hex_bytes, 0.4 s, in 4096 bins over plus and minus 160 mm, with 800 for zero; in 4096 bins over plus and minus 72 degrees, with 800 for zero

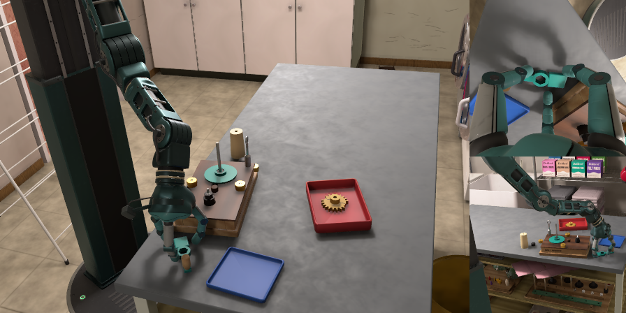R -176 724 831, 0 100 0, 14 0 99, 57, tips 0 -37 153, 32 18 152, -32 18 152. Base. Camera 747, -4 52 85, 100 7 0

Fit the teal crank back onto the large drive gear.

8018008598008008009D6800800800800800800800800800800800800
